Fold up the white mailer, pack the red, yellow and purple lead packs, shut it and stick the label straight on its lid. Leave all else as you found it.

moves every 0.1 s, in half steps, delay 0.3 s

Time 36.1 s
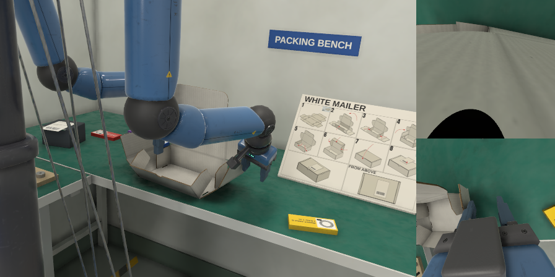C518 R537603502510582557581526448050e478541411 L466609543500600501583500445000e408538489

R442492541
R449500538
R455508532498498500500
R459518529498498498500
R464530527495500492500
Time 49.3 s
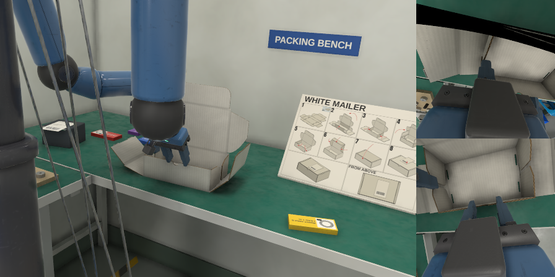C518 R484605517520586547592500461047e482541412 L463609546500600501592500461000e408538490

L509522493
hold
L503524494
hold
hold
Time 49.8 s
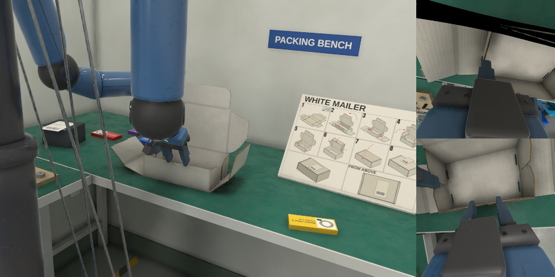C518 R484605517520586547592500461047e482541412 L464609545500600501592501461000e408538490

hold
R504500500498500502506 L498522498
R510484503 L498520498
R543468514502500500500
R580460521504500498500
R599462521504500498500
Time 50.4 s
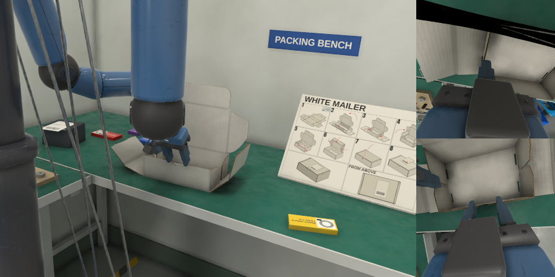C518 R485604517519586547592500461047e482541411 L465609545500600501592501461000e409538490

R601464521
R601466517502500500500
R601468515502500502500
R601470513502500504500
R603472511501500506500
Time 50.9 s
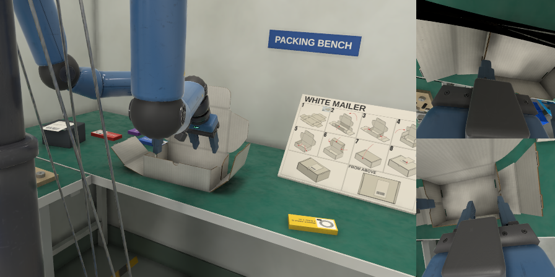C518 R510593522519585550592502462053e482541415 L465609545500600501592501461000e409538490

R600480499503502510500
R596492486507502517500
R591512474506500521500
R583534471506500521500
R545566486507500517500
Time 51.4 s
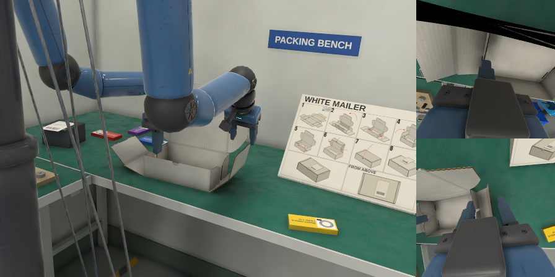C518 R538586522511584553592512462053e488540424 L465609545500600501592501461000e409538490

R506590503505502510500
R483572511
R469540513500500500500
R452510522500500500500
R437490529502500502500
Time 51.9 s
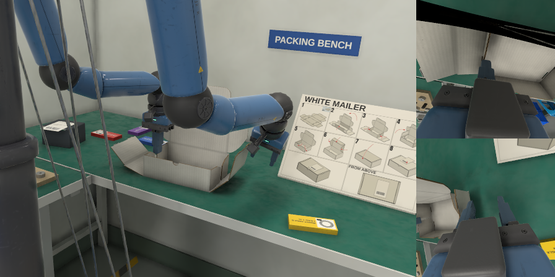C518 R547602518500582558589526463053e494539428 L465609545500600501592501461000e409538490

R433482532502500504500
R431486532502500504500
R437494531502500504500
R443502527501500506500
R452510524
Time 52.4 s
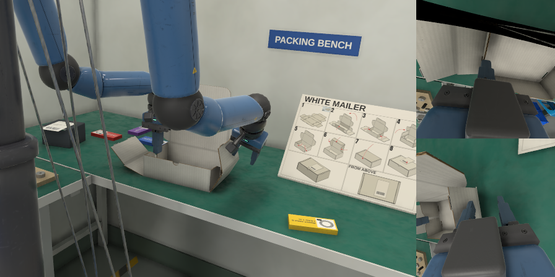C518 R531600525499581559588529463053e489540425 L465609545500600501592501461000e409538490

R456518520500498500500
R462530519497498494500
R469540515493500485500
R481542512490500479500
R491542507488500475500
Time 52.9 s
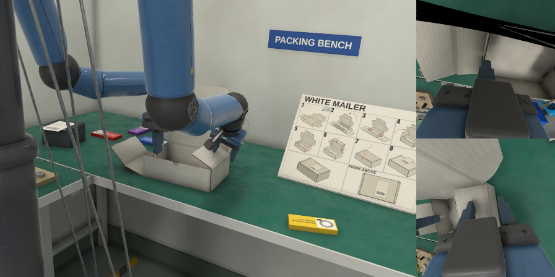C518 R518604531498581559588529463053e487540425 L465609545500600501592501461000e409538490

R500542504488500473500
R502542502488500475500
R504540502491500483500
R506536501
R506522501498500498500
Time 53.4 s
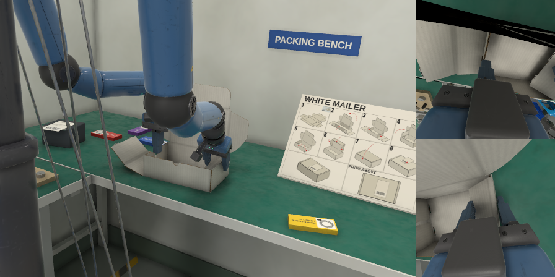C518 R515615532518584551592504461053e485540429 L465609545500600501592501461000e409538490

hold
R502504502
hold
R502502502500500500460
R504502500500500500460
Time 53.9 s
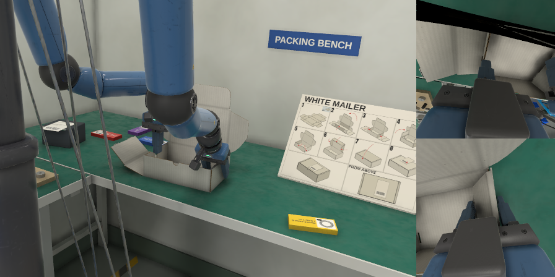C518 R515619532520585549592500461053e486539431 L465609545500600501592501461000e409538490

R506502499498500500460
R510502497498500500460
R508500497500500500490
R508502497498500498490
R508504499496500496490
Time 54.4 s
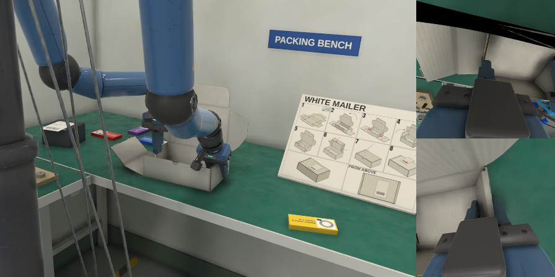C518 R517619531520585550592501461028e486539431 L465609545500600501592501461000e409538490

R508502499496502496491
R506500501498500496491
R506498501500500496477
R506498501
hold
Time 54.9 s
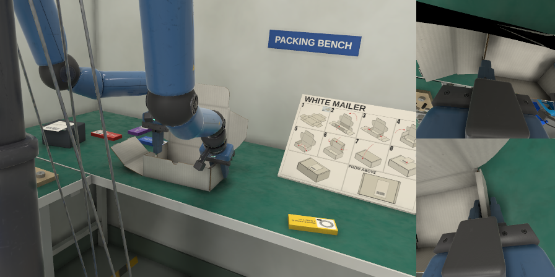C518 R518619530519585549592501461016e486540430 L465609545500600501592500461000e409538490

hold
R504498502
R504494502
hold
hold
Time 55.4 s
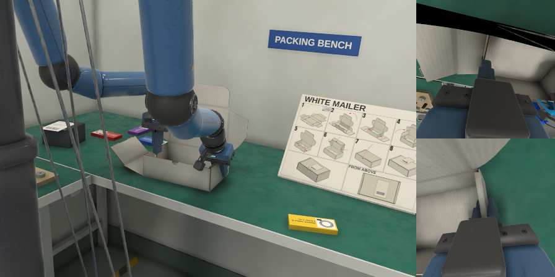C518 R519619530522585549592499461013e486540430 L464609545500600500592500461000e409538490

R504496502
hold
R504496502502498504500
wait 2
R504502504502498504508
R504508504
R502510504
R502510504
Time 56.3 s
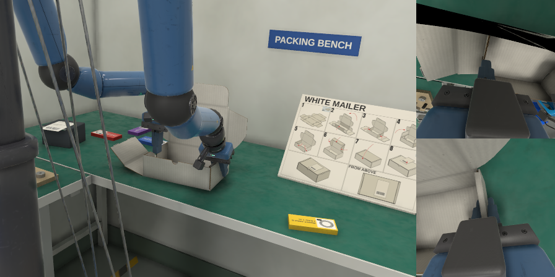C518 R519618530522585548592498461013e486540430 L464609545500600500592501461000e409538490

R502512504500500500508
R500516504
R500520504500500500508
R500522502
R502524502498498498508
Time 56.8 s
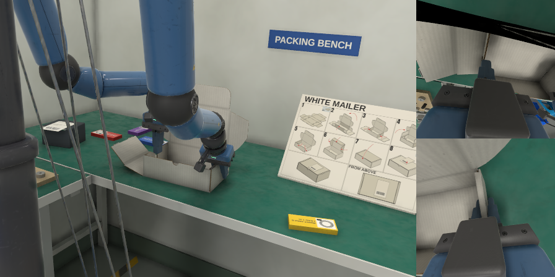C518 R519620530521585549592500461014e486539431 L465609545500600501592500461000e409538490

R502526502496498496500
R502526502497498492500
R504526502497500490500
R504526502497500488500
R504526502495502488508
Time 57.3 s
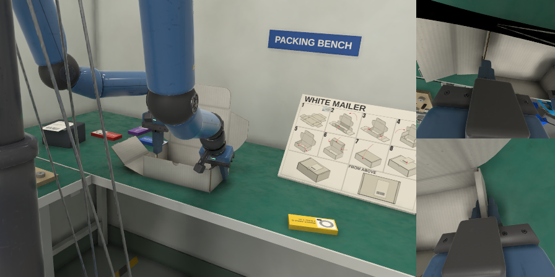C518 R519621530522585548592498461015e487539432 L465609545500600501592500461000e409538490

R504526502497502490508
R502524502499504492508
hold
R502524502499504494508
hold
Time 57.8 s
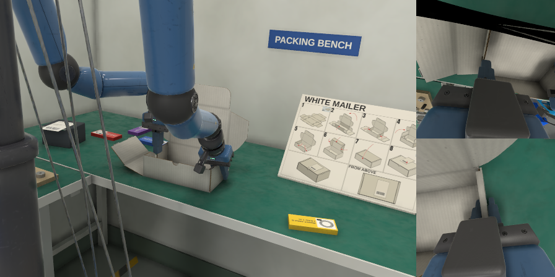C518 R520621529526585547593492463016e486539432 L465609545500600501592500461000e409538490

R502524504501504494520
R502526502499504494500 L500518498
R504524502499504492500 L504516498
R504524502501504490500 L506514499
R504524504501504490500 L506508499
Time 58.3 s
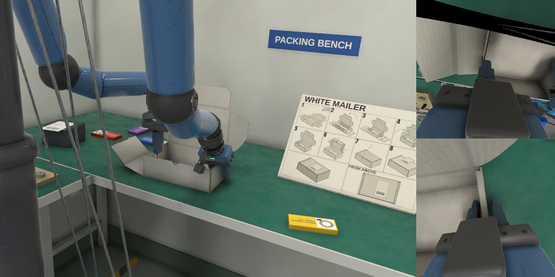C518 R520621529526585545593491463037e486539433 L465609545500600501592501461000e409538490

R504524502501504490500 L504488500
R504524504 L500464502500500500500
R504524504503504492500 L489444515510500495500
R504522504 L474440528519498492500
R504520504 L465444533521498490500
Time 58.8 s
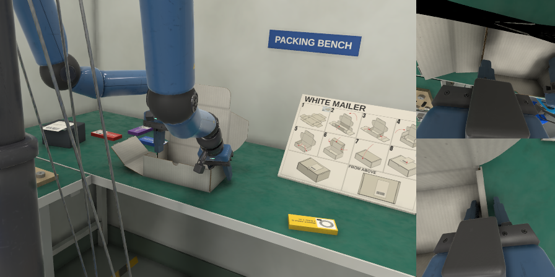C518 R520621529529585543592487464037e486539433 L466605544500600501592501461000e409538490

R502518504 L463448537521500488500
L456456540521500484500
R502518504 L453466538517500483500
L470482525511500491500
L491498511
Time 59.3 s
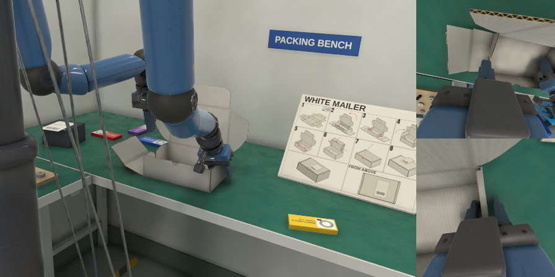C518 R520621529530585543592486464037e486539433 L456590552511597520592497461000e397541480

L501504506500500500500
hold
L495504510500500498540
L464508527505498488540
L432514544512496479540
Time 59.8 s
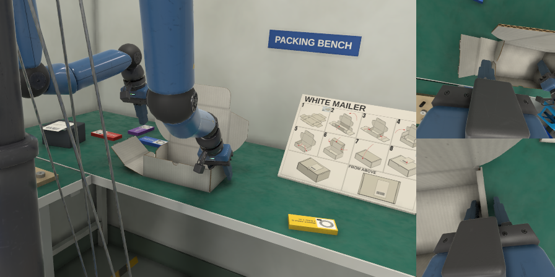C518 R520621529530585543592485464037e486539433 L452587554516596525592495461000e394541477

L419526549514496477540
R502518504 L419538549514496477540
L430552544512496479537
L442566539512496481500
L468584525507498487500
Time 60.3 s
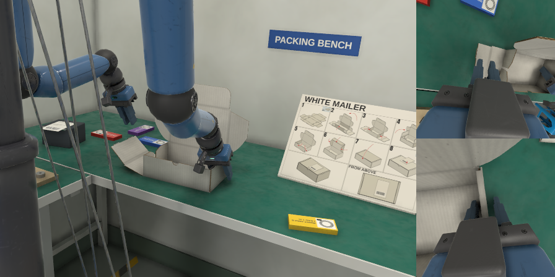C518 R520621529531585543592485464037e486539433 L435592564531588535591483462029e390541469

L495590510503498490500
L533548491
L562500475
L565478473
L556476479
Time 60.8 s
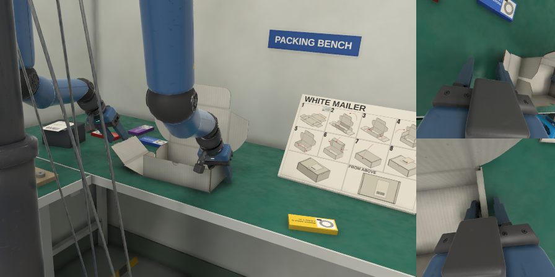C518 R520621529531585543592485464037e486539433 L430609568541582540589474463052e390541469

L558478479498502498500
L568482476498502496500
L572486474498500496500
L572488474496500496500
L568496478496502496500
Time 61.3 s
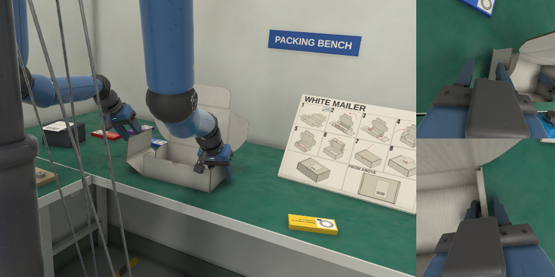C518 R520621529531585543592485464037e486539433 L446602561542581540589473463052e388541467

L560504481496502496500
L552512484498500498500
L545520486
L539532487501500508500
L533542491505500516500
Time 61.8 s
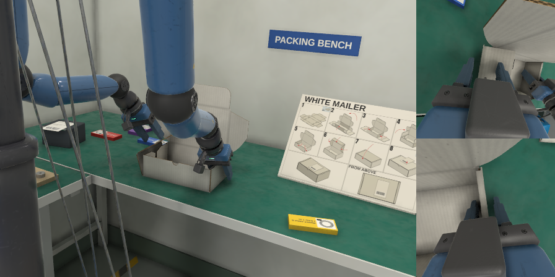C518 R520621529531585543592485463037e486539433 L463601554545580539588469463052e388541470

L520544496508502523500
L508544501510502527500
L504542502510500527500
L502540504510500525500
L498542504507500517500
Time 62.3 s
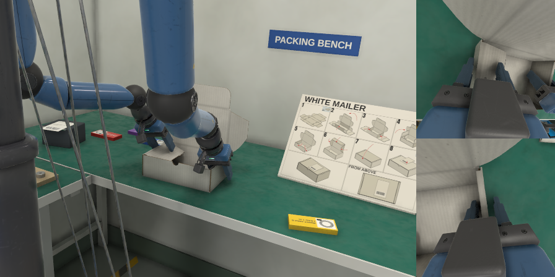C518 R520621529531585543592485463037e486539433 L470610551532584544591486462052e393541475

L495540506501500508500
L495526506500500504500
hold
hold
hold
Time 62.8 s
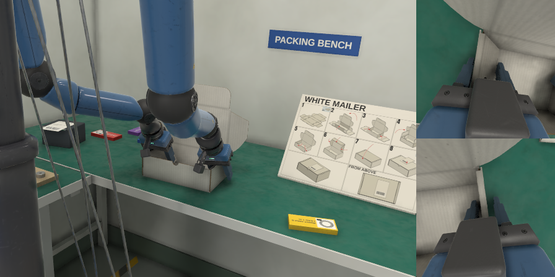C518 R520621529531585543592485463037e486539433 L470619551521585549592500462052e398541478

L498502504500500500460
L494502505500500500460
L489502507500500500460
L487500509
L487498509
L489498507500500500460
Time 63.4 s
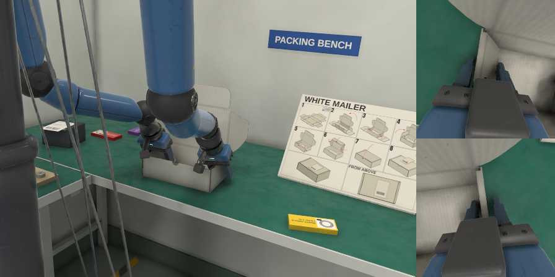C518 R520621529531585543592485463037e486539433 L469620551521585549592500461053e397541478

L489500507
L494502505
L497498506
L500498504500500504500
hold
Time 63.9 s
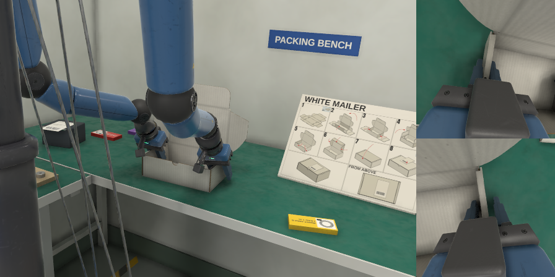C518 R520621529531585543592485463037e486539433 L466619552522584549592498461014e396541477

hold
L502500504
hold
L502500504498500500508
L502504504
L502506504
L502508504
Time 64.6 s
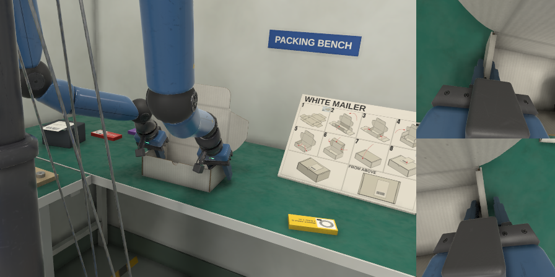C518 R520621529531585543592485463037e486539433 L466619552520584549592500461013e396541477

L502512504498500500508
L502516504
L502520504498500500508
L502524504
L502526502498500502508
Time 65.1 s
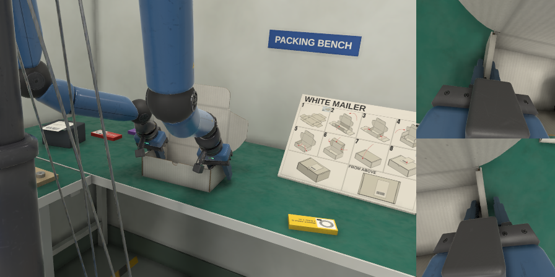C518 R520621529531585543592485463037e486539434 L466619552521584549592500461014e396541477

L500526504502500504500
L500526504503498506500
L498526504505500508500
L497526506507498511500
L497526506507498511500
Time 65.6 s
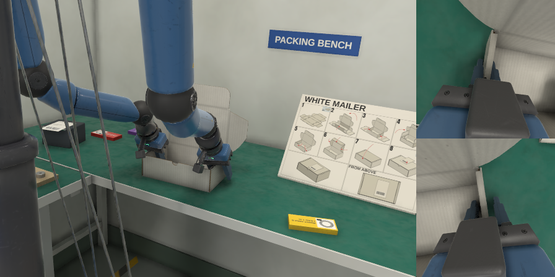C518 R520621529531585543592485463037e486539434 L466621552519585549592501461014e397541478

L497526506507498511508
L497526506507496511500
L497526506505496508508
hold
L500526504506496505508
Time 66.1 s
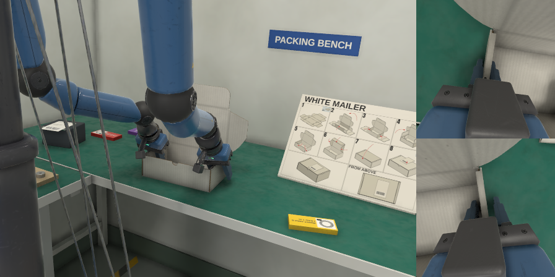C518 R520621529531585543592485463037e486539434 L465621553516585550591507460016e398541479

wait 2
R504518502504502498538 L499528506505496506540
L497528506505496508540
R504520500502502496500 L497526506507496507540
L497526508509496507529
L497526508509496507500
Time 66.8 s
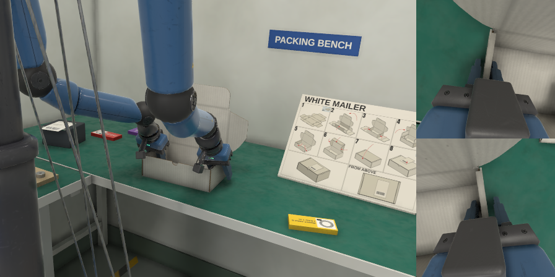C518 R520621529531585544592486463037e486539434 L465621552514586550591509460037e399540479

R500520502 L499524506
R496512504502500504500 L506514505504498500500
R492496505503500508500 L510496501501500494500
R489462507507500513500 L514462499499500488500
R489424507511500515500 L512426499497498484500
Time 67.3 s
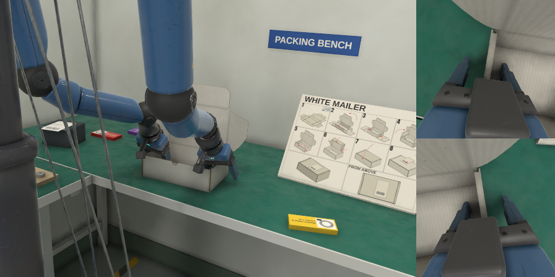C518 R521620529532584544591485462074e486539433 L464621553510585552591513461072e399541479

R490406499509500513500 L505406494495498484500
R497408494505502510500 L496408496497498488500
R509428489503510506500 L478434504499492494500
R522454480500518502500 L458462516500482498500
R541468463498528502500 L435478529498474500500
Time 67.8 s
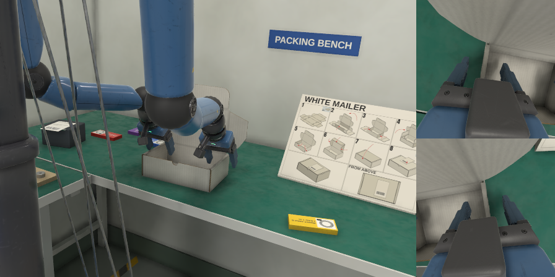C518 R518604530522585549592498461075e485540425 L467604553519585549592501462074e393541474

R555472447498534502500 L418480537498468500500
R558472437500538502500 L412480541500464500500
R558472431500538502500 L416480543500464500500
R560474431498538502500 L422478547498464500500
R560476433498538502500 L429478554498464500500
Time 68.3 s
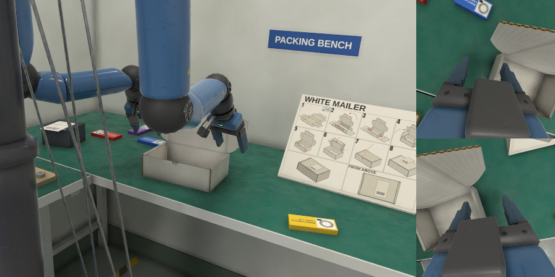C518 R528592520530585542581501441075e483541419 L450594559510585551599498483074e389541471

R560476437498536502500 L438478563498464500500
R562474437498536502500 L444476567498466500500
R560474435498538502500 L452470568498466500500
R558472433498538502500 L458468567498464500500
R556472433498538502500 L460468565498464500500
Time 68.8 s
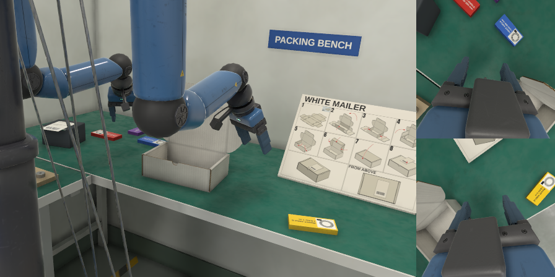C518 R545584501541587529555502416075e482541415 L430588574494586550599497517074e394541477

R556472433498538502500 L462470565498466500500
R558470435496536502500 L464470565498466500500
R558470435496536502500 L464472565498466500500
R556470435498538502500 L462474565498466500500
R554470436498536502500 L463476561498466500500
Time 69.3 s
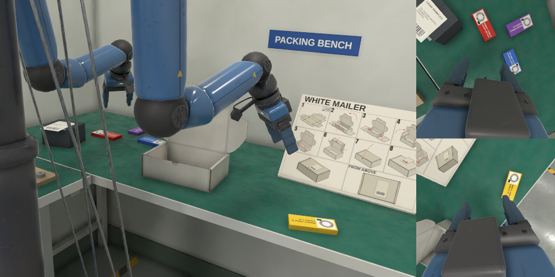C518 R560576483546588512522502402075e484541417 L419579592479587544588497548074e401538496

R545470448498530500500 L465476559498464500500
R532474461498524500500 L465476561498464500500
R516484479498514500500 L467476561498466500500
L471478558498468500500
L478478548498472500500
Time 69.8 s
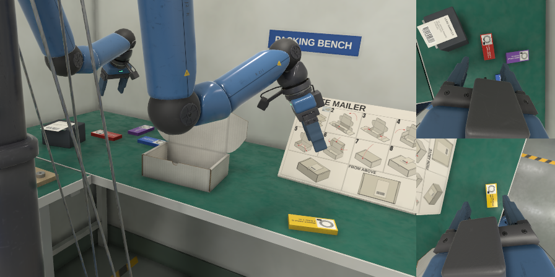C518 R574568467545589496490501400075e490540421 L409573610466588532566498575074e405528518

L483480537498478500500
L490488517
R500500498 L498496504500498500500
hold
hold
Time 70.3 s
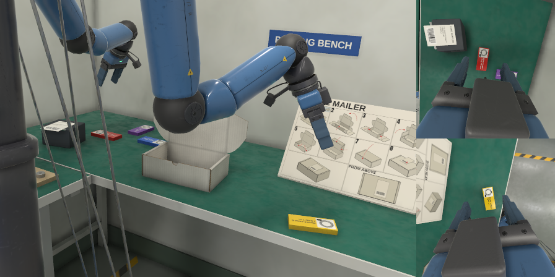C518 R576567465545589493486500401075e490540421 L402567623459589520545500589074e406517534

hold
hold
R500500502
R502500502 L498502498
hold
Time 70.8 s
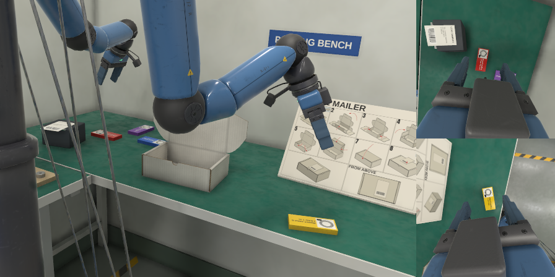C518 R576567465545589494486500401075e490540421 L402567623459589520545500590074e406517534

R500500500
L500498500
hold
R500502500 L500502500
R500510500e500508500 L500510500e500508500
R500522498e500522500 L500522500e500522500
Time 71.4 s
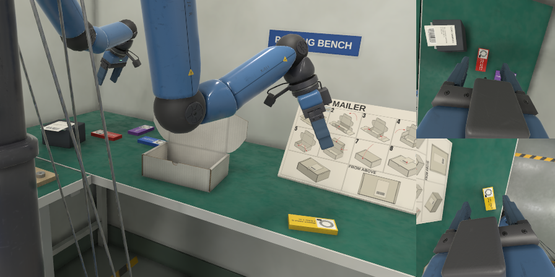C518 R576567465545589494486500401075e490540422 L402567623459589520545500589074e406517533

R500532498e500534500 L500532500e500534500
R500540500e500540500 L500542500e500540500
R500550502e498542498 L500550500e500542500
R500550500e498542498 L500548500e500542500
R498544500e498542498 L500544500e500540500
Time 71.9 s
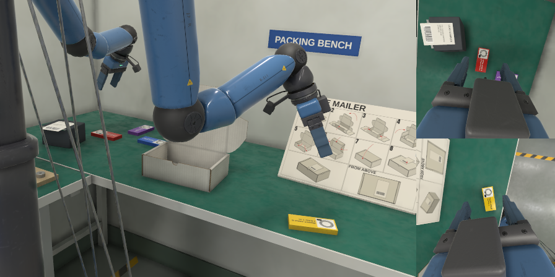C518 R576574465545589494486500401075e490547421 L402575623459589520545500589074e406523533

R498542500e500540500 L500542500e500540500
R500540500e500540500 L500540500e500540500
R500538498e502540500 L500536500e500540500
R500538498e500540500 L500538500e500540500
R500540500e500540500 L500540500e500540500
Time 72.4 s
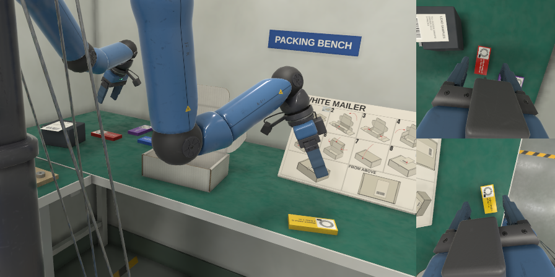C518 R576587466545589493486500401075e490558421 L402588623459589520545500590074e406535534

R500540500e500540500 L500540498e500540500
R500536500e502540500 L500536498e500540500
R500538500e500540500 L500538500e500540500
R500538500e500540500 L500538500e500540500
R500538500e500540500 L500538500e500540500
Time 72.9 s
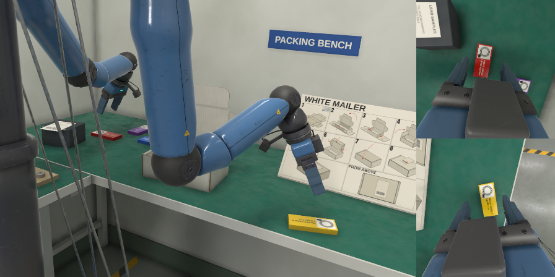C518 R576598465545589494486500401075e490570421 L402598623459589520545500590074e406546533

R500538500e500540500 L500538500e500540500
R500540500e500540500 L500540500e500540500
R500536500e502540500 L500536500e500540500
R500526500e504540502 L500526500e500540500
R500514500e502526502 L500514500e500526500
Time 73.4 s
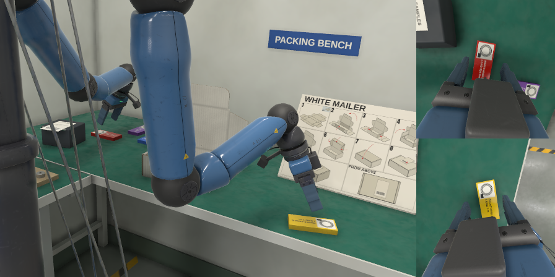C518 R576609465545589494486500401075e490581421 L402610623459589520545500589074e406557534

hold
L498500498
hold
hold
hold
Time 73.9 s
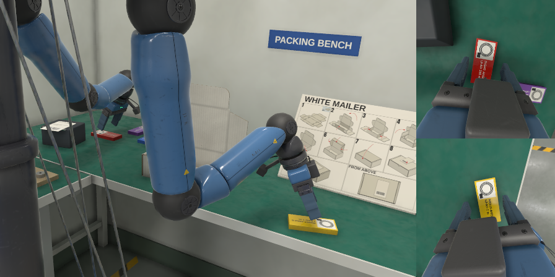C518 R576613466545589494486500401075e490586422 L402613623459589520545500589074e406563533

R496518496 L500516498
R493532493502500502500 L500530496
R494534495 L498534496
R498532498 L500530498
R500524498 L500524500
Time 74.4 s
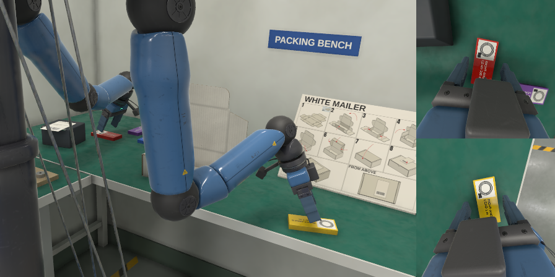C518 R575617465545589494486500401075e489587420 L402617623459589520545500590074e406563533

R500516500 L500516500
hold
hold
L500500500
hold
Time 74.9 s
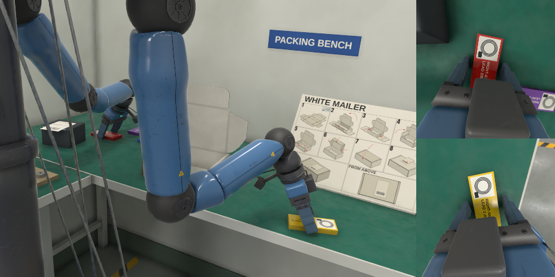C518 R575622465544589494486500401075e488587419 L402622622459589520545500590074e406563533

R500500500500500500460 L500500500500500500460
R500500500500500500460 L500498500500500500460
R500500500500500500460 L500498500500500500460
R500500498500500500460
R500500498500500500460 L500500500500500500460
R500500500500500500490 L500500500500500500490
R500500500500500500490 L500500500500500500490
